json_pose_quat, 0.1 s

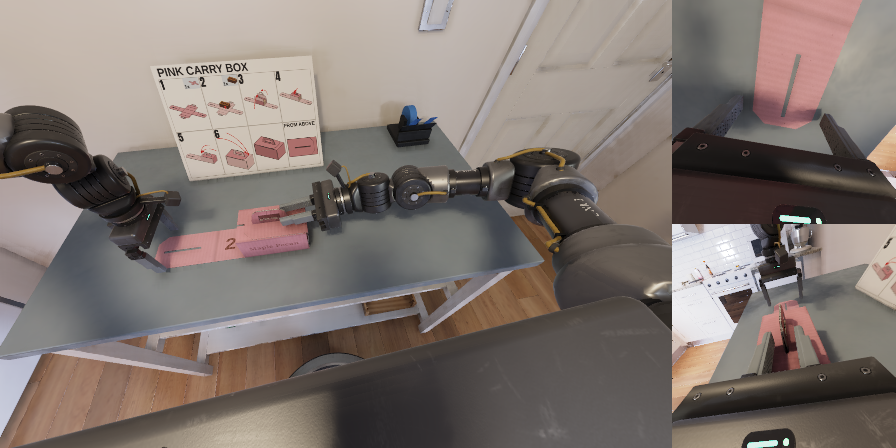R 477 26 89, 5 98 -17, 100 -5 0, 29. L 492 322 26, 0 0 -100, -100 5 0, 108. Camera 122 -15 508, 58 -12 -80, -21 -98 0
{"right": {"position": [0.477, 0.026, 0.089], "rotation": [0.443, -0.555, -0.528, -0.466], "gripper": 0.029}, "left": {"position": [0.492, 0.322, 0.026], "rotation": [0.001, 0.689, -0.725, 0.001], "gripper": 0.108}}

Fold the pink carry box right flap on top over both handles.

{"right": {"position": [0.477, 0.027, 0.081], "rotation": [0.445, -0.553, -0.530, -0.463], "gripper": 0.015}, "left": {"position": [0.491, 0.323, 0.013], "rotation": [0.001, 0.691, -0.723, 0.000], "gripper": 0.104}}
